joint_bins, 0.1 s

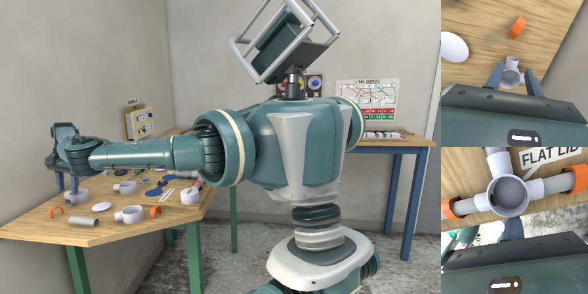R joints 96 13 -102 94 -85 79 -146, 428 9 880, 0 0 -100, 72 -69 0, 0. L joints 84 56 -78 53 -103 88 -48, 558 533 913, 10 10 -99, 69 71 14, 45. Torso joints 338. Base. Camera -450 519 1277, 82 -51 -26, -53 -85 -4

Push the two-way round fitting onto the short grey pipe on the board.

128 128 128 128 128 128 128 0 123 127 128 127 128 123 129 104 128 128 128 128
